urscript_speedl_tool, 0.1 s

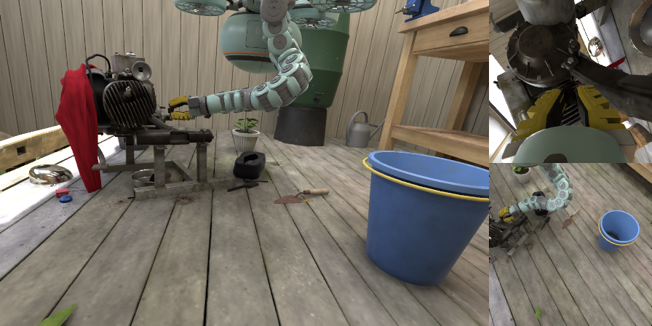R -245 106 934, -97 24 4, 21 93 -31, 14. Camera 403, 3 29 96, 100 -9 0

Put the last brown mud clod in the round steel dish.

speedl(in_tool([0.147, 0.040, 0.047, -0.63, 0.03, 0.10]), a=5)
rq_move(235)
